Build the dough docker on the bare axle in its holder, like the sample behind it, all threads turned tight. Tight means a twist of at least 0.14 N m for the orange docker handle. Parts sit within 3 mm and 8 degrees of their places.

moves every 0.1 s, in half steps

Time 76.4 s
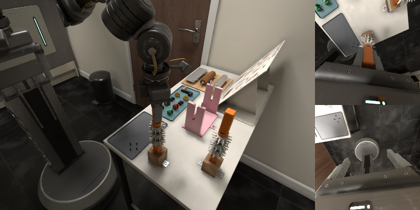C540 R419559343500600500444500417110e372460308 L502586344500600500512500401024e472503400

L500498500500610500500e500500500
L500498500500610500500e500500500
L497498499500610500500e500500500
L500498500500612500500e500500500
L500498500500612500500e500498500
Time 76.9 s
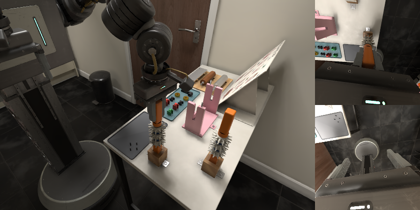C540 R419559343500600500444500417110e372460308 L502586344500600500421500439024e472504400

L500498500500608500500e501498502
L498498501500610500500e500500500
L498498501500610500500e500500500
L500498500500610500500e500500500
L500498500500608500500e502504499
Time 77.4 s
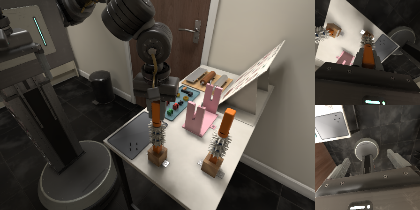C540 R419559343500600500444500417110e372460308 L502586344500600500407500537024e473504400

L500498500500592500500
L500498500500568500500
L498498501500542500500e500500500
L498498501500520500514
L500500500500508500500
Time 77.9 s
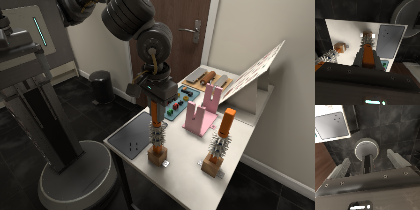C540 R419559343500600500444500417110e372460308 L502586344500600500433500575024e473504400

hold
hold
hold
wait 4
L498498501500472500500
L500498500500440500500
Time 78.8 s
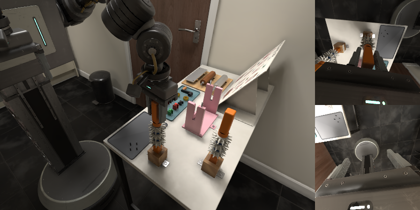C540 R419559343500600500444500417110e372460308 L502586344500600500428500569038e473504400

L500500500500416500500
L500502500500400500500
L500500500500394500500e504512498
L501500502500392500500e501498502
L499500503500392500500
